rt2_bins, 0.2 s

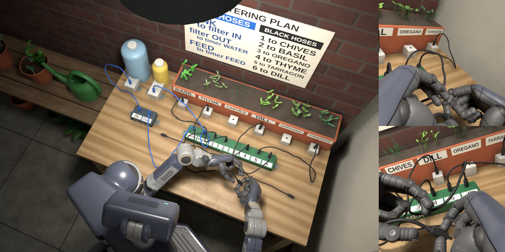R 457 -4 955, -5 77 -63, 100 6 0, 2, tips 17 34 106, 19 57 107, 6 45 63, -10 42 56, -22 42 51. L 454 17 1000, 3 -85 -52, -100 -4 0, 28, tips 15 -25 124, 24 -69 125, 6 -68 125, -10 -40 66, -21 -39 59. Base. Camera 61 -193 2372, 26 34 -91, 77 -63 -2

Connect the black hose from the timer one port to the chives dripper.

0 128 128 128 128 128 128 254 128 128 128 128 128 128 128 128 128 128 128 128 128 128 128 127 126 122 133 126 131 185 128 128 129 128 128 128 128 128 128 128 128 128 128 128 128 128 128 128
